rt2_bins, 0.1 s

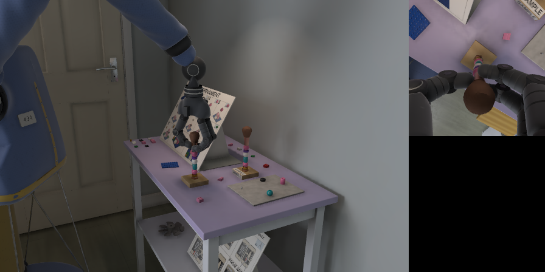R 694 -10 120, 0 0 -100, 90 -44 -1, 4, tips 0 -16 158, 15 10 160, -15 12 160. Base. Camera 821 -1088 508, -8 95 -30, 100 9 0

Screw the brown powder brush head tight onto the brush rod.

0 128 128 128 127 128 90 255 128 128 128 128 128 128 128 127 128 128 128 128
